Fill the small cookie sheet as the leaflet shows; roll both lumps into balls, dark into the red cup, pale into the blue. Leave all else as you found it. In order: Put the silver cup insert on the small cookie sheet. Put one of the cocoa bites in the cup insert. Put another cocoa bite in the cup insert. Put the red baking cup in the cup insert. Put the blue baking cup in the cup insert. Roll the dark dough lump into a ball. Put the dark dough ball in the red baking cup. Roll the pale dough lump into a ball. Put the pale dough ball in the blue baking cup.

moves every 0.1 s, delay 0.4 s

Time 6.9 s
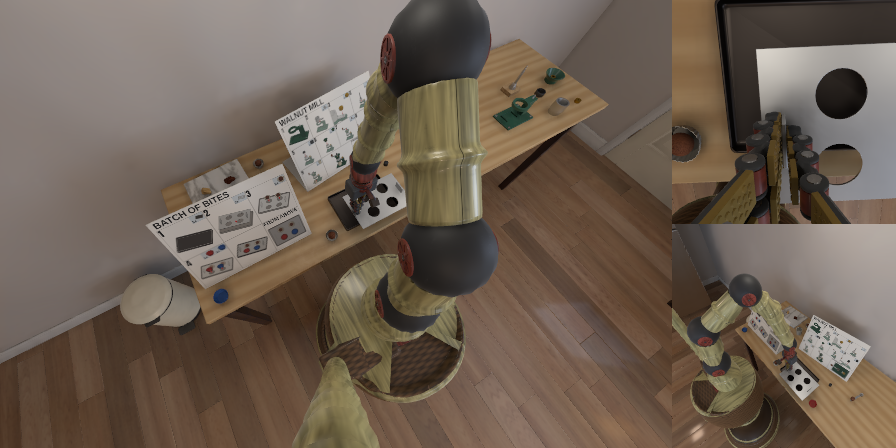C566 R524712360500600500588500548003e531546320

R475513509501501500500
R481512506501501500500
R489511503501501500500
R495509500
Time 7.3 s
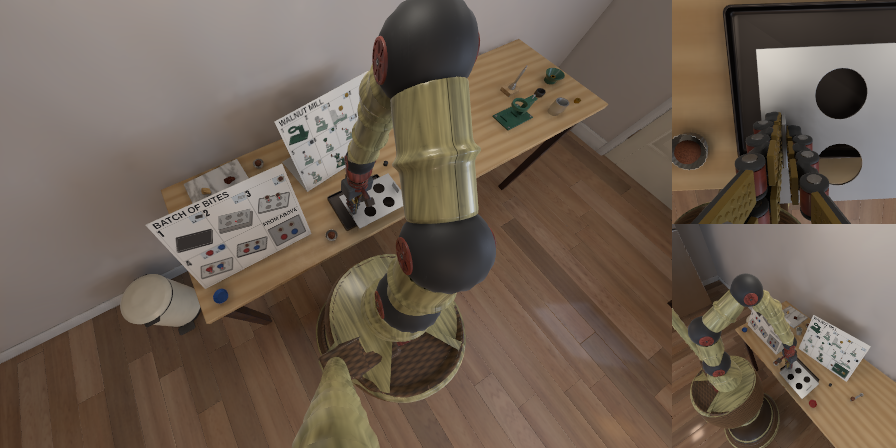C566 R520714362500600500588500548003e528548323

R498508500
R500507500
R500508500500500500512
hold
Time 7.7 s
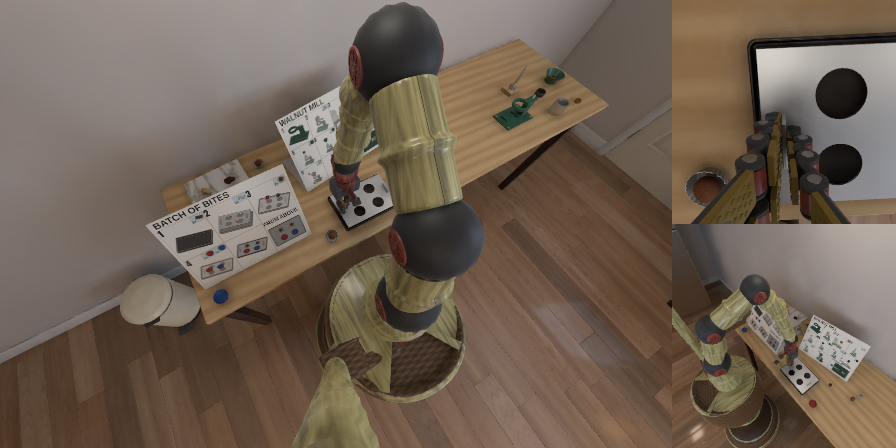C566 R512720365501600500589500546003e523553327

hold
R501500499
hold
hold
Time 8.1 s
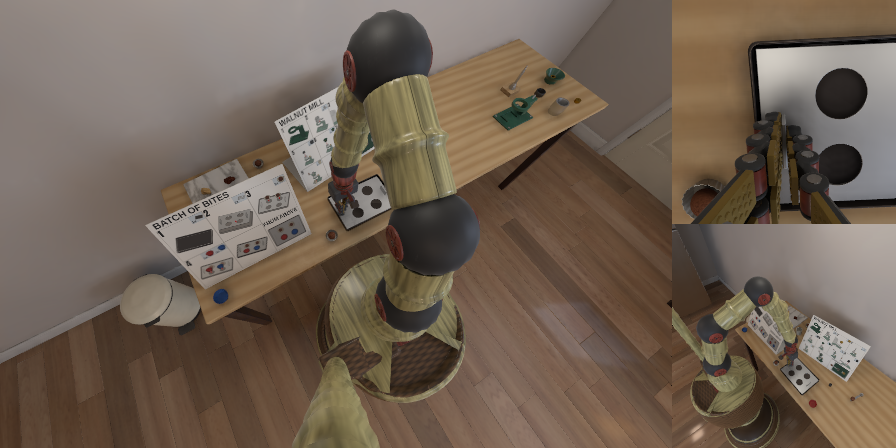C566 R511724365500600500589500546003e521556331

hold
hold
hold
hold
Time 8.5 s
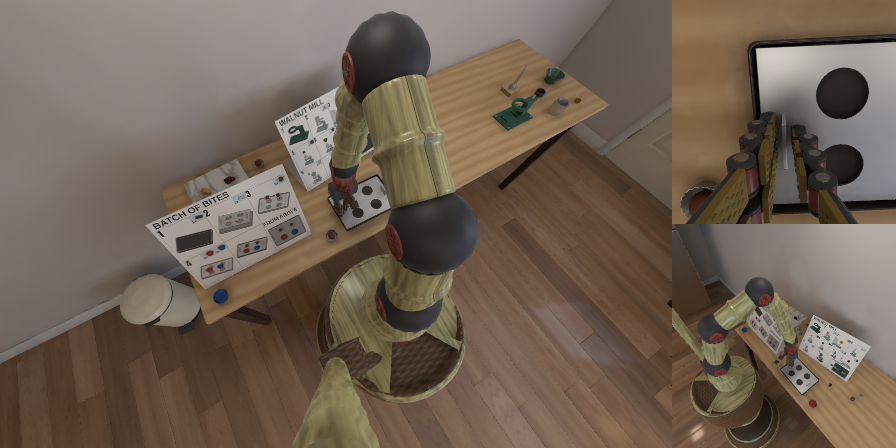C566 R511725365501600500589500546017e521557331

R500486498
R498474493500501501540
R493471478500504501540
R488477463500507500540
R484484455500509500540
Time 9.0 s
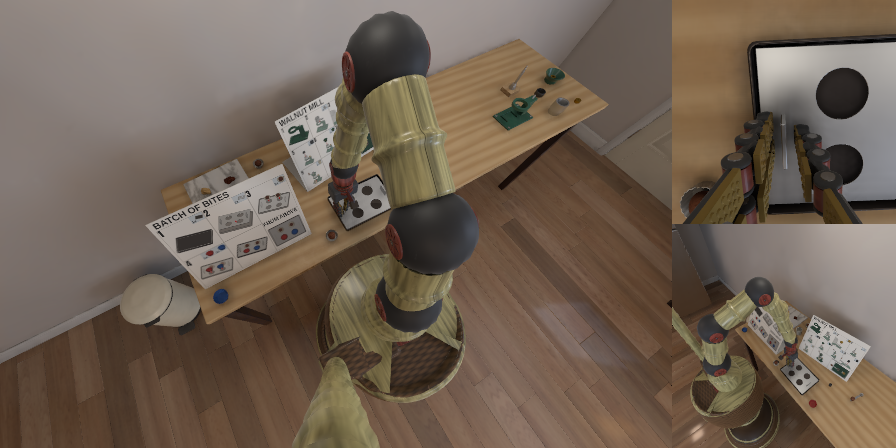C566 R511725365501600500589500546018e521556331

R483490454500509500540
R486494461499507500540
R490496470499506500536
R495497484
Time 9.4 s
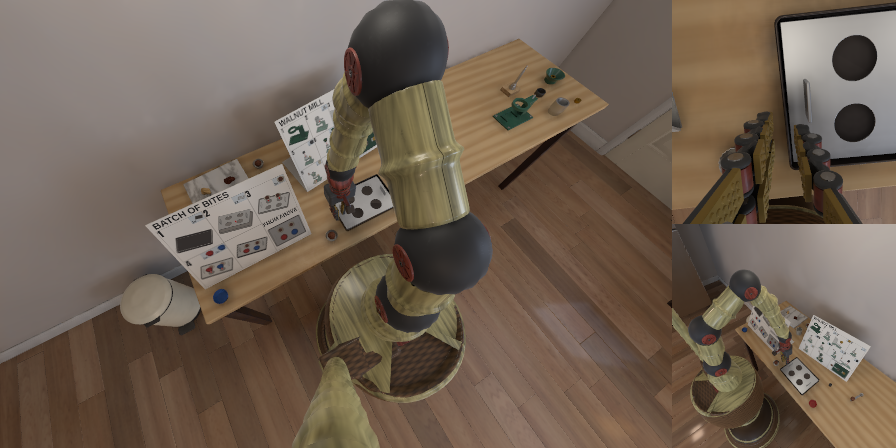C566 R507714355500600501592500540020e521548320

R499499494499501501500
hold
hold
hold
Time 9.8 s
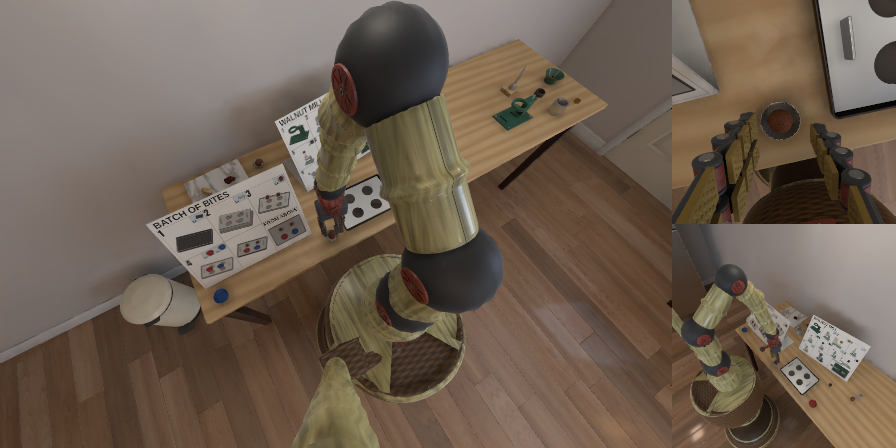C566 R501712340501600501595499530052e518543310

hold
R500509500500500500496
R500520500
R501525499
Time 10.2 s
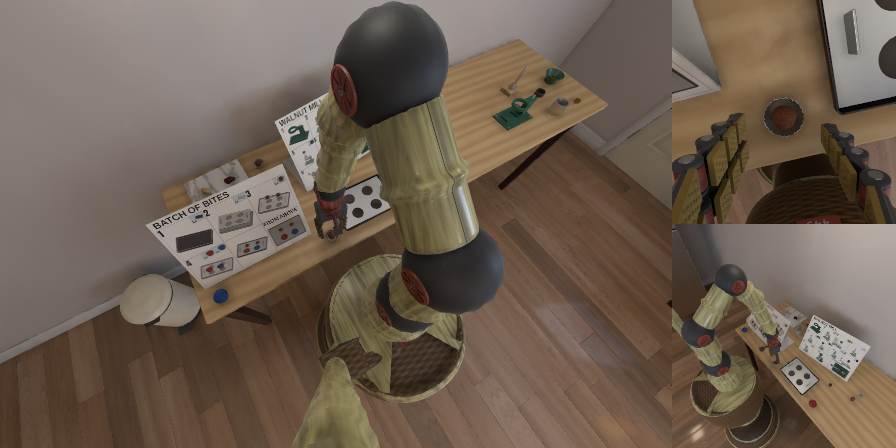C566 R501712339500600500595500530066e518543309

R500523500
R501518499500500501490
R501513499
R502506500
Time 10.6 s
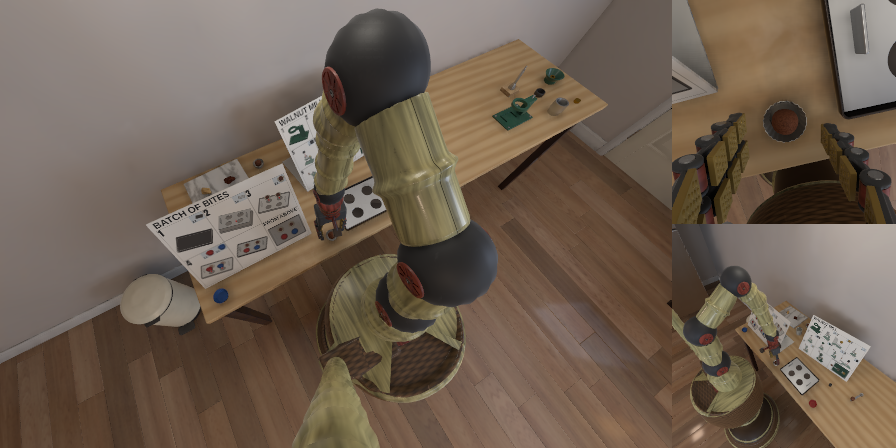C566 R500716340501600500595499530066e515547313

hold
hold
R501498499501500500490
hold
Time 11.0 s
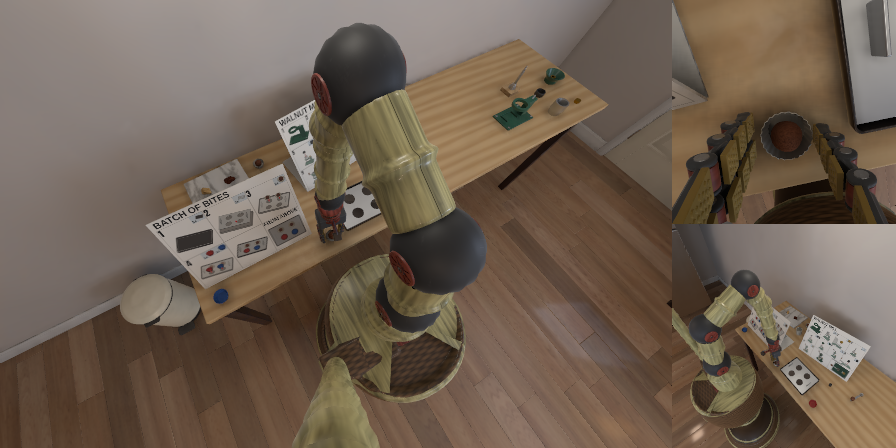C566 R501725339500600500595500530053e512553319

R501499500500500500500
R501499500
hold
R501495499
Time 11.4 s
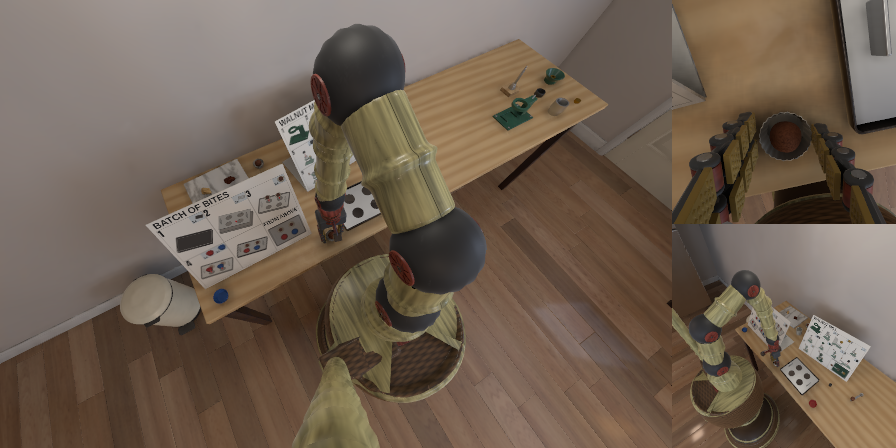C566 R501725339500600500595500530046e511554320

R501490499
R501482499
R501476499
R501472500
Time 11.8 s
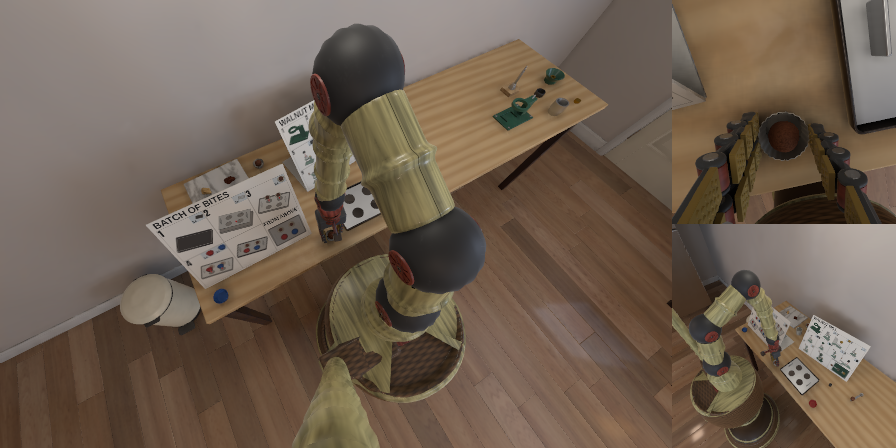C566 R501725340500600500595500530043e511554320

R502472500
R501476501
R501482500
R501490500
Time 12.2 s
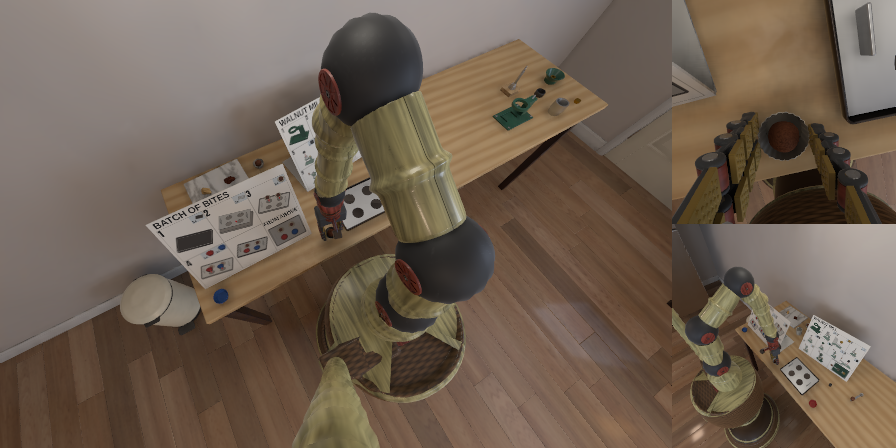C566 R500719339500600500595500530044e514548314

hold
hold
hold
R506500510
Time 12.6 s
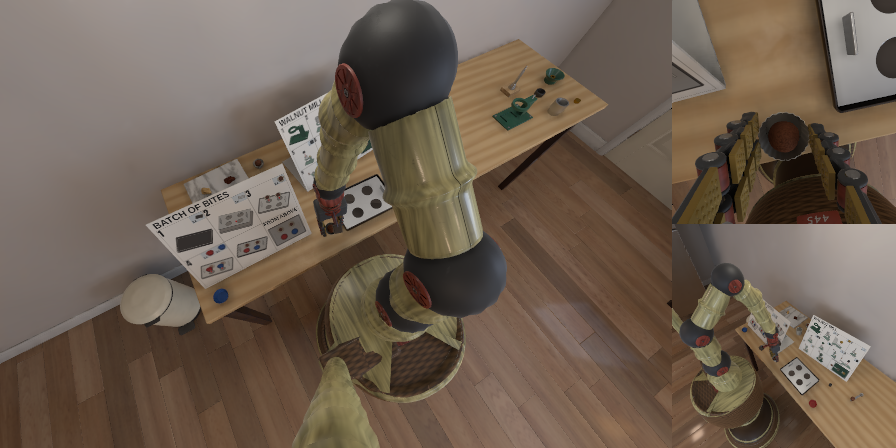C566 R500709340500600500595500530044e519542307

R512501522
R517501535
R519502541
R521502544
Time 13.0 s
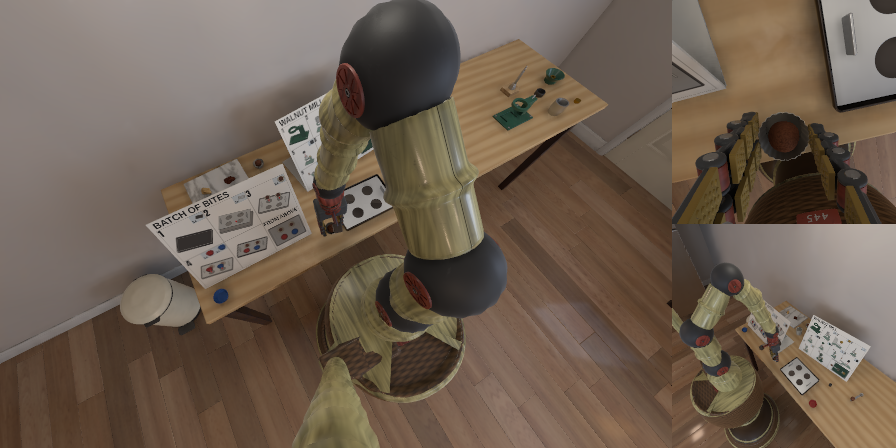C566 R501709340500600500595500530043e519541306

R521502545
R521502545
R520503542
R517502535
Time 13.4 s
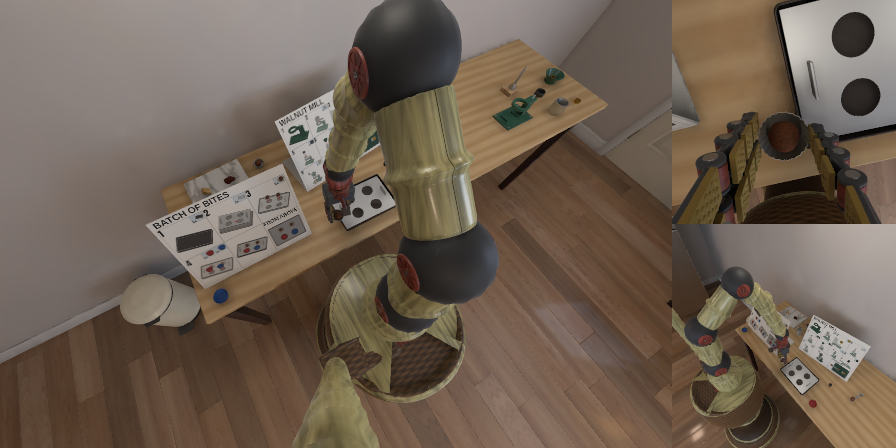C566 R507710355500600499595501530043e522544314

R513500526
R507499514
hold
hold
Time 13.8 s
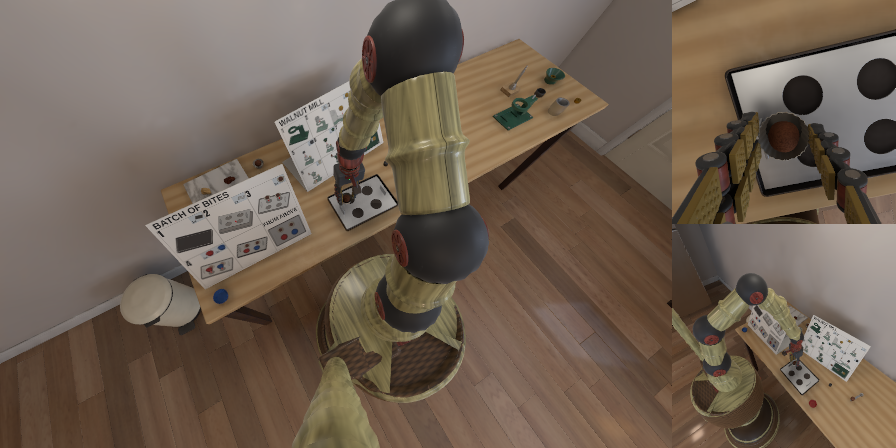C566 R516712373499600499595501530043e526549325

hold
hold
hold
hold
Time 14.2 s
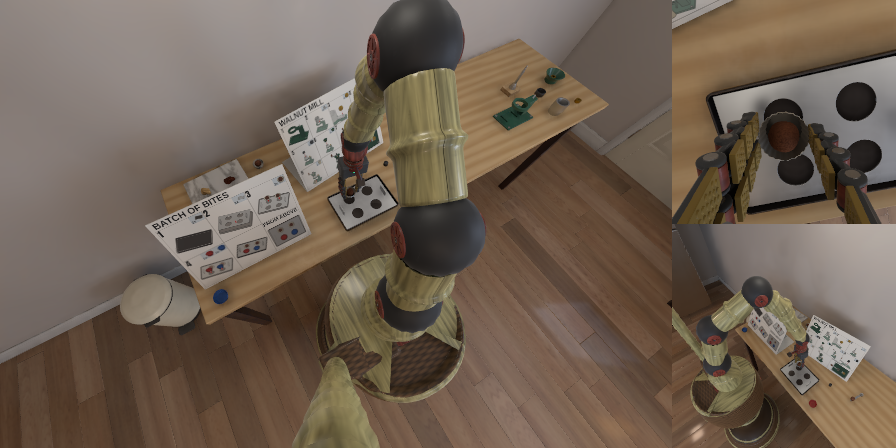C566 R518712379500600500595500530043e528551328

R500499499
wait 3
R500507500
R500515500
R500519500
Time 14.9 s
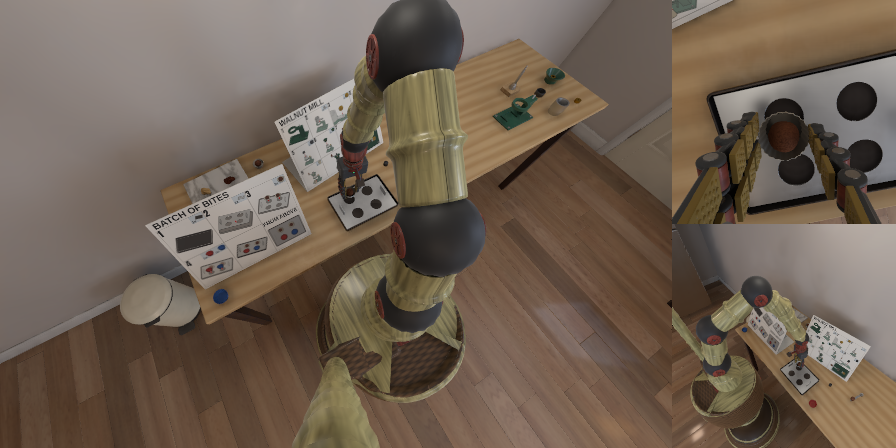C566 R518712379500600500595500530043e528551329

R500516500
R500512499
R500509498500499500513
R501507499
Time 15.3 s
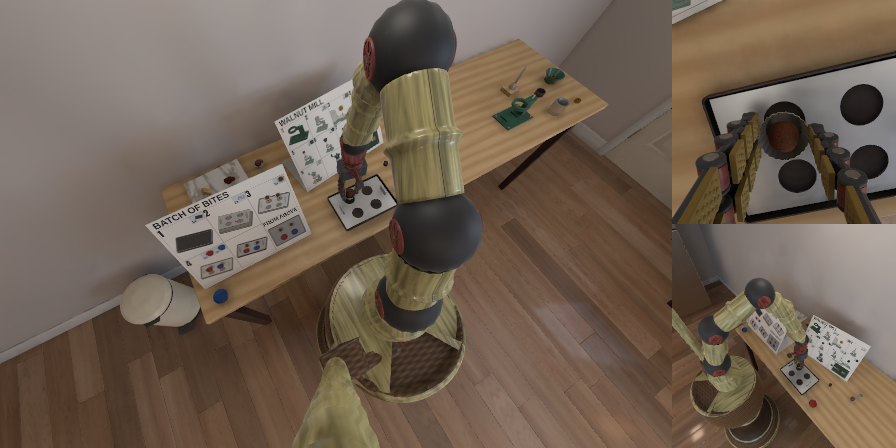C566 R518717379500600500595500530043e527553331

R501506500
R500504500
hold
hold
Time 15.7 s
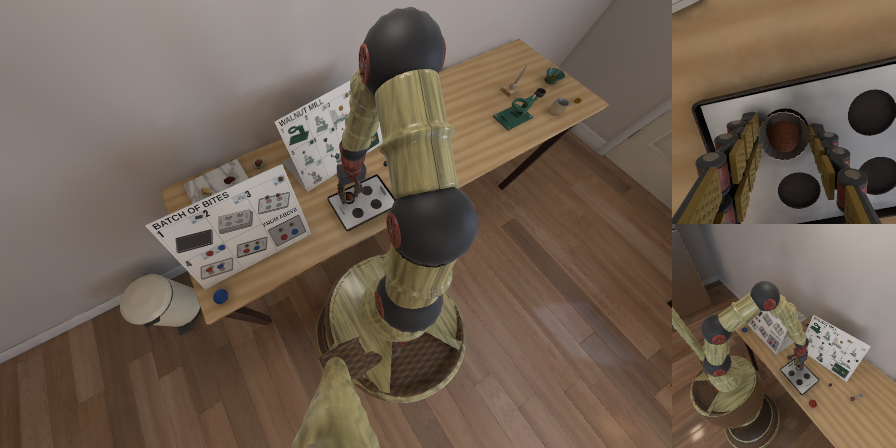C566 R518723379500600499595500531043e527557335

hold
hold
hold
R500484499
R498468500501500500510
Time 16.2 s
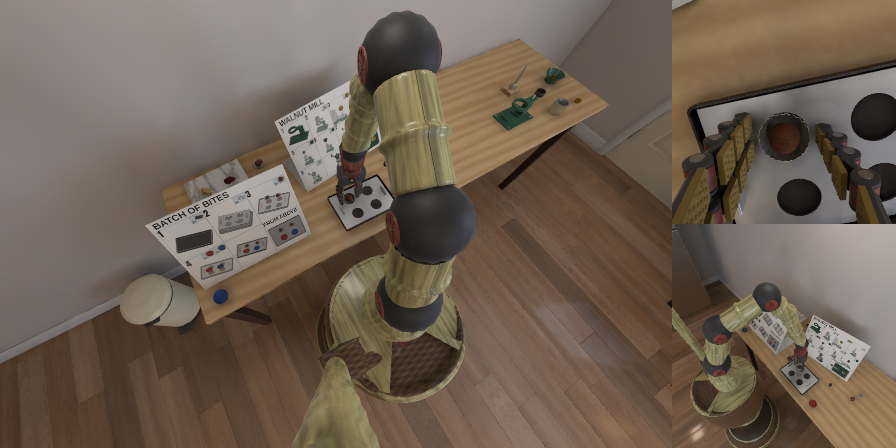C566 R518725379500600500595500531056e526559337

R490456504
R481452506
R473451511
R468454513
R466456514
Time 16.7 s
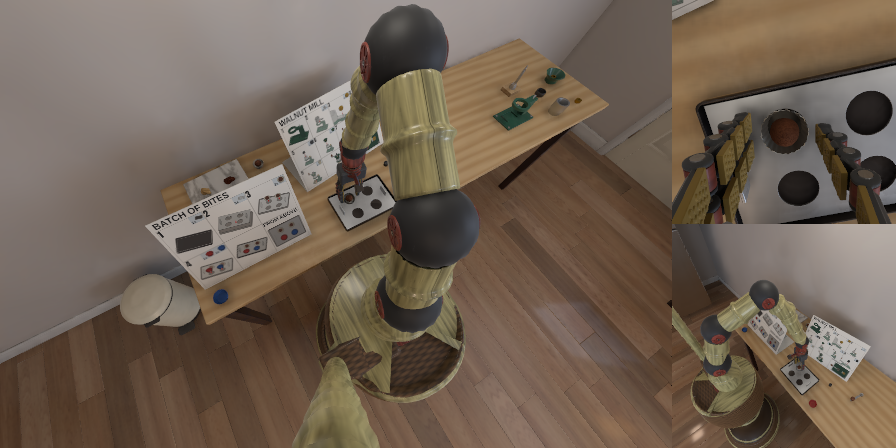C566 R518721379500600500595500531056e527555332

R466456515
R465456515
R465456514
R465457514
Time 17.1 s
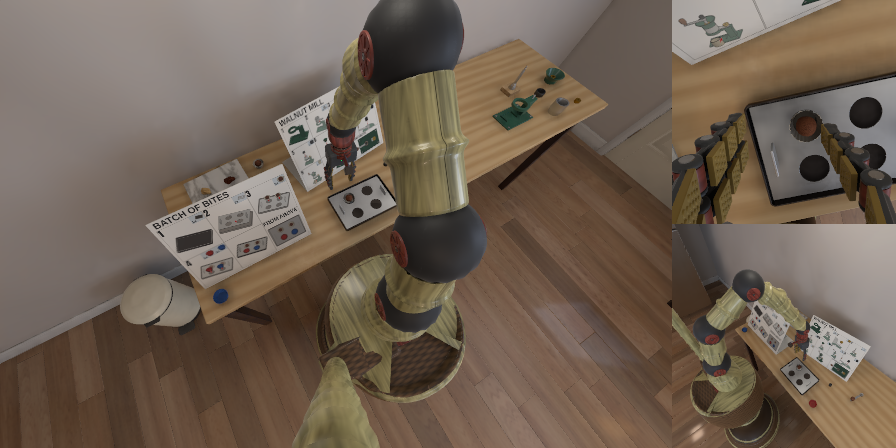C566 R507699384500600501595499531066e524545322

R465458515
R462461516
R460464517
R457469518
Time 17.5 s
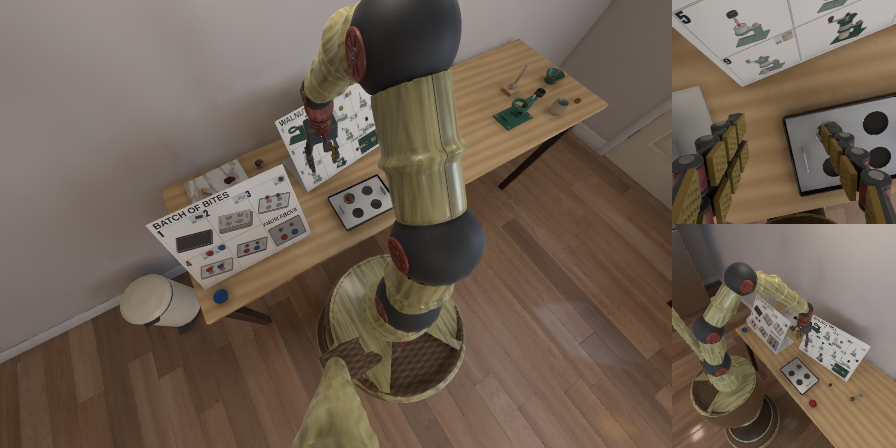C566 R494683389501600501595499531066e521541316

R455473519
R453479520
R452484521
R451491521
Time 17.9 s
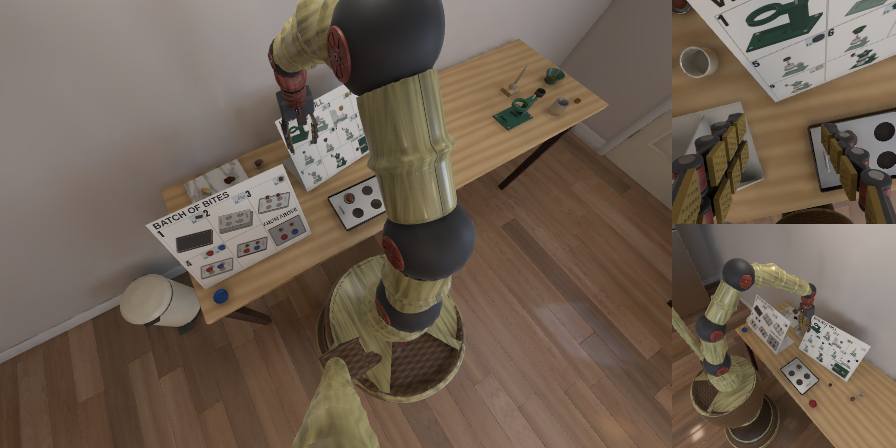C566 R476664397501600501595499531066e516540316

R450497522
R451507521500500501500
R454517520
R461530517
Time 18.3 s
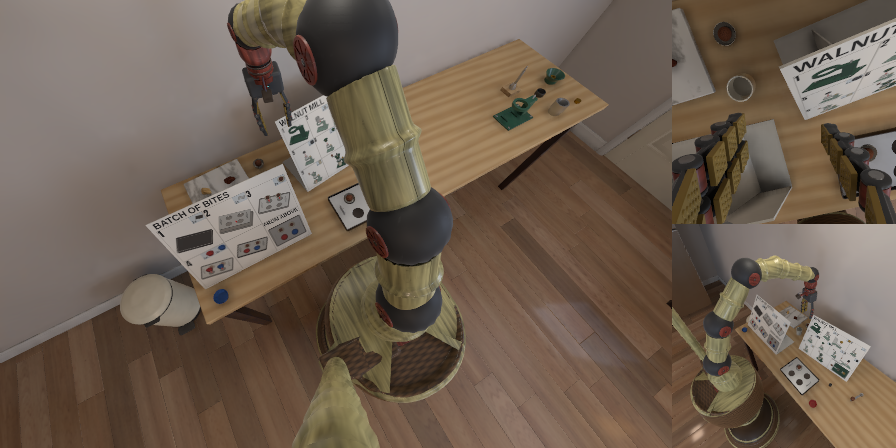C566 R455655406501600500595499531066e507545322

R470541513
R480549508
R489553505
R497555502
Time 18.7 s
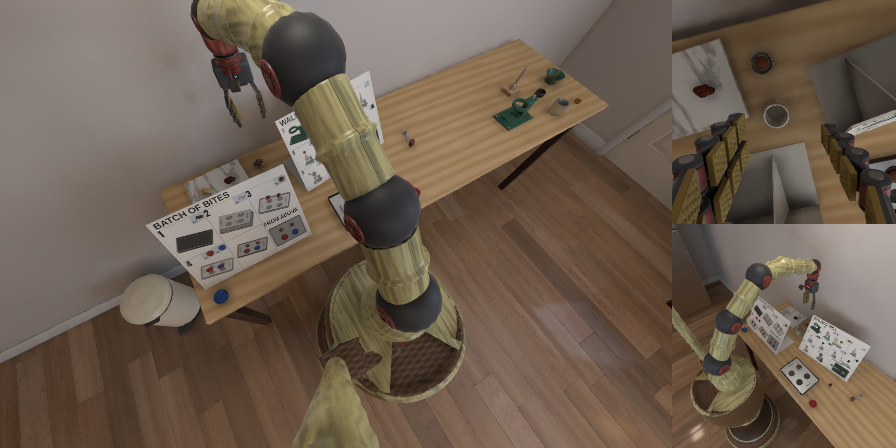C566 R434658415501600499595499531066e493559333

R500555501
R502556500
R502554499
R502546499
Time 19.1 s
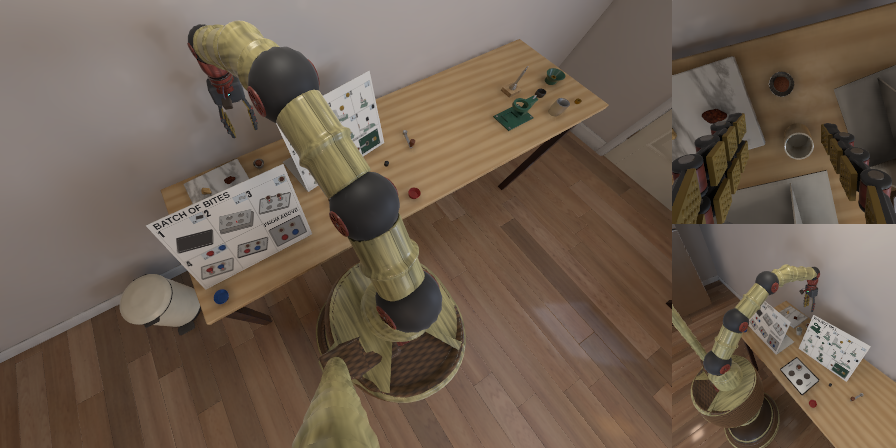C566 R424678420501600499595499531066e485573340

R502534499
R503518499
hold
hold
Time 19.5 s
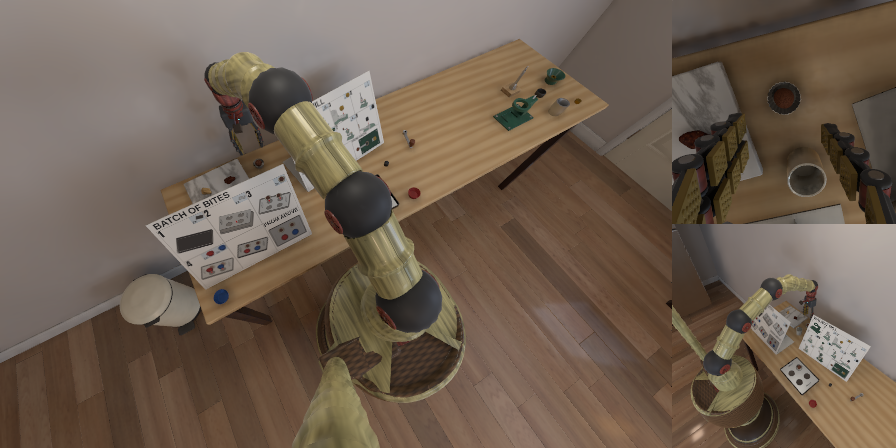C566 R424702420501600499595499531066e481585345

hold
hold
R501499500
hold
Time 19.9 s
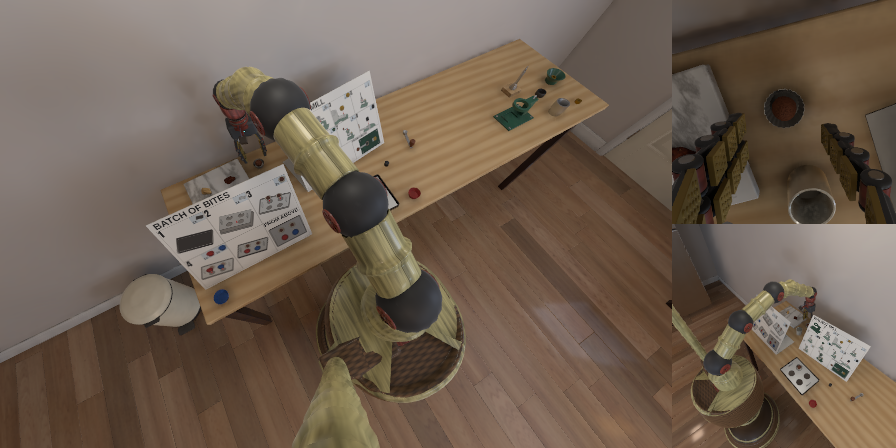C566 R424712420501600500595499531066e480589346

R502498500
hold
hold
hold
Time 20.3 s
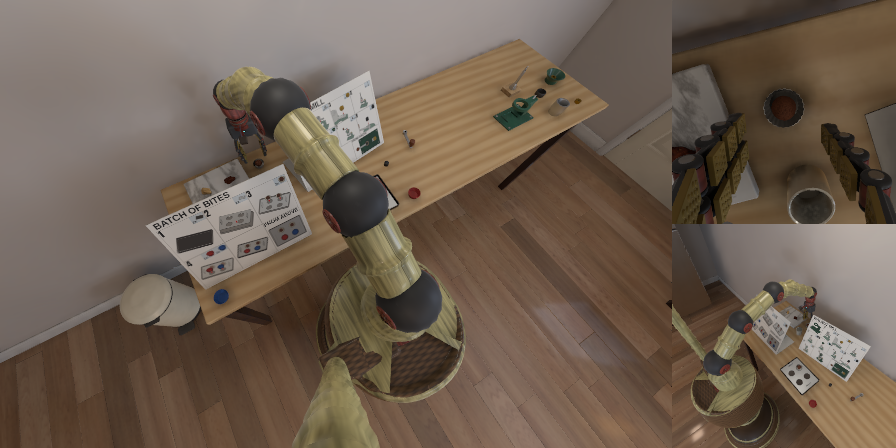C566 R424712420500600500595500531066e480590346

R500509502500500501496
R499519504
R500525504
R499522504
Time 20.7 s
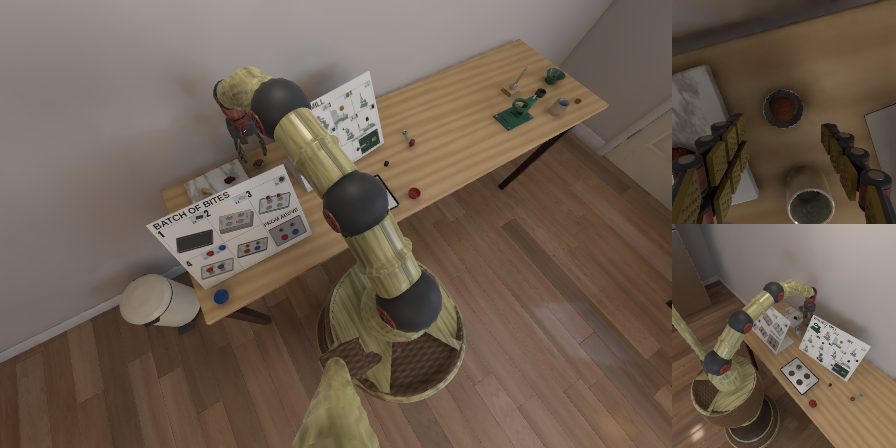C566 R424712420500600500595500531066e480590346

R501518501
R501513499501500500487
R502506499
hold
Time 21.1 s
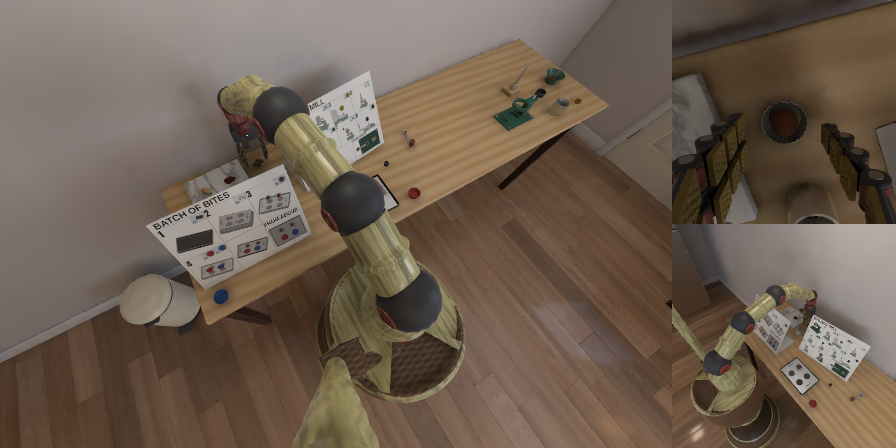C566 R423720422500600500595500531066e479596348

hold
R501497499500500500491
hold
hold
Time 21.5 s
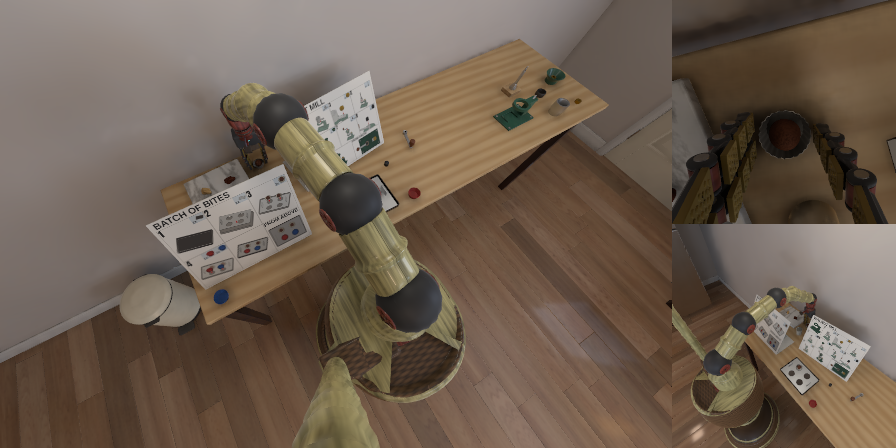C566 R423726422500600500595500531052e478600349

hold
hold
R502495499
R502490499
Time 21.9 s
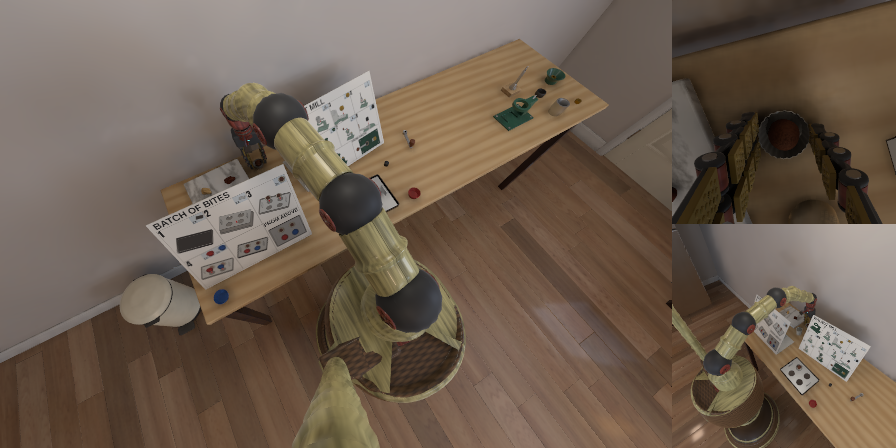C566 R423725422500600500595500531044e478600350

R501481500
R501475499
R501470499
R502470499
R502475500
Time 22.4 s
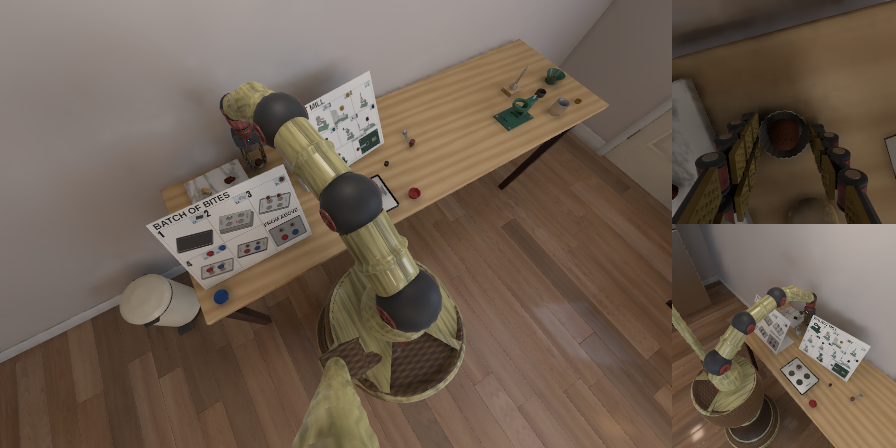C566 R423724422500600500595500531044e478599349

R502482499
R501490499
hold
hold
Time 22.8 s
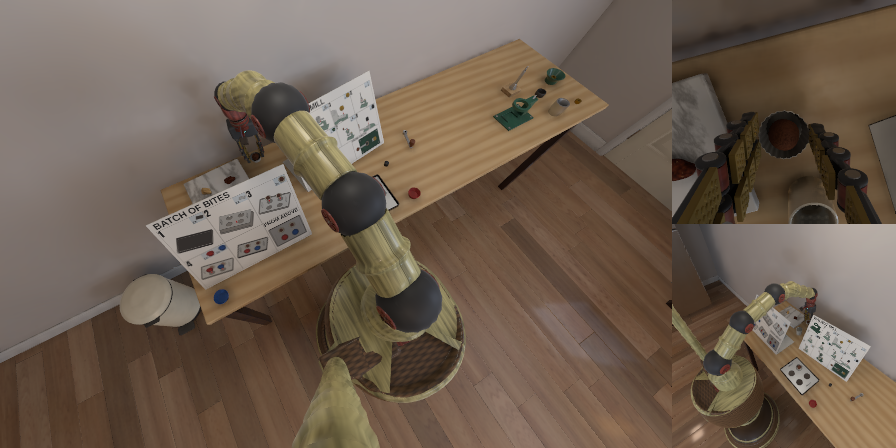C566 R423713422500600501595500531044e480592347

R502498499
R502495498
R504485494
R507472488500499501500
